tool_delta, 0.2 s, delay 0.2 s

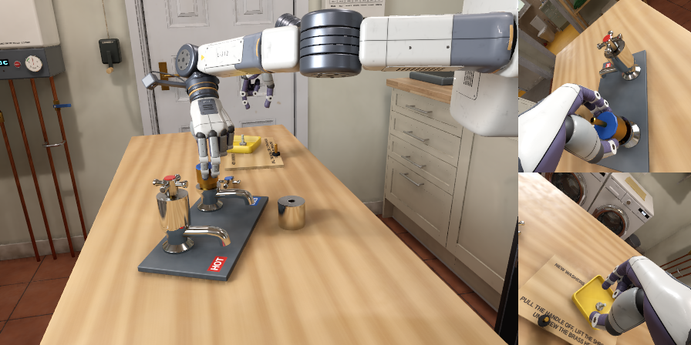R -14 216 1136, 0 100 0, -99 0 -13, 25, tips 15 19 125, 15 74 125, 7 44 74, -10 41 66, -22 39 59. L -115 271 761, 0 100 0, -30 0 95, 37, tips 14 -20 124, 25 -72 126, 6 -71 125, -10 -43 56, -22 -42 51. Base. Camera 368, -1 35 94, 100 4 0

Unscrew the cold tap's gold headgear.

R500500500500500500501t500500500i500500501m500500500r500500500l500500499 L502500499500500581512t501505500i499495500m500494500r500501504l500501503 B500500500
